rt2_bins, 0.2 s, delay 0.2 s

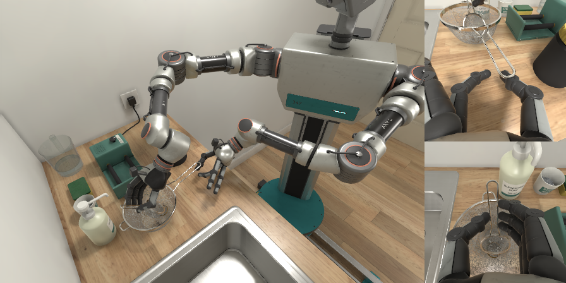R 746 -432 114, 67 -31 -68, -37 -93 6, 12, tips 0 -18 145, 23 13 146, 0 12 146, -23 11 146. L 509 -338 69, 66 -59 -47, -67 -75 0, 14, tips 0 17 145, 23 -102 129, 0 -15 147, -23 -103 129. Base. Camera 996 -1 769, -63 -36 -68, -45 89 -5

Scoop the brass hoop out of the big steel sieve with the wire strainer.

0 127 129 129 124 124 130 255 128 128 128 128 128 128 128 128 128 128 128 128 126 129 125 128 128 128 226 128 128 128 128 128 128 128 128 128 128 128 128 128 128 128
